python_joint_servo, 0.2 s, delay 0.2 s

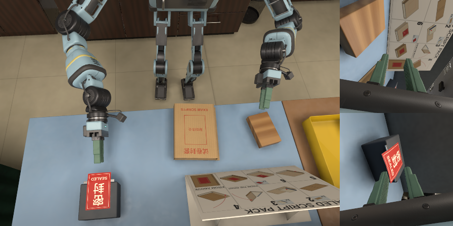R joints 88 40 -65 71 11 -27 -30, 795 -321 109, 95 5 -30, 30 2 95, 30. L joints 48 43 -24 119 16 -50 -56, 608 264 120, 92 -19 -35, 34 -7 94, 30. Torso joints 391. Base. Camera 983 -119 882, -42 4 -91, 2 100 3
right.servo_j([1.541, 0.693, -1.134, 1.233, 0.189, -0.473, -0.521])
right.gripper.move(0.030)
left.servo_j([0.831, 0.751, -0.416, 2.079, 0.286, -0.880, -0.969])
left.gripper.move(0.030)
torso.move(0.391)
base.move(0.000, 0.000, 0.000)

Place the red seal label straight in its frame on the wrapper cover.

right.servo_j([1.555, 0.582, -1.148, 0.990, 0.175, -0.325, -0.540])
